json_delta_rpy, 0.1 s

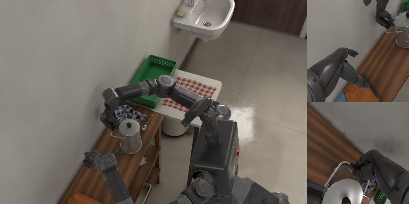R 594 -44 135, -48 0 -88, 88 0 -48, 4, tips 15 36 125, 21 55 126, 4 56 125, -12 57 122, -29 53 109. L 553 249 222, 8 -4 -100, -86 50 -9, 96, tips 15 12 123, 23 -106 124, 7 -106 125, -10 -40 66, -22 -39 60. Base. Camera 34 998 1656, 21 -63 -75, -95 -31 -1

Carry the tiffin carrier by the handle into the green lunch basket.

{"right": {"position": {"x": -2.1, "y": -0.1, "z": 11.6}, "rotation": {"roll": 0.2, "pitch": -2.6, "yaw": 0.1}, "grip": 0.00}}
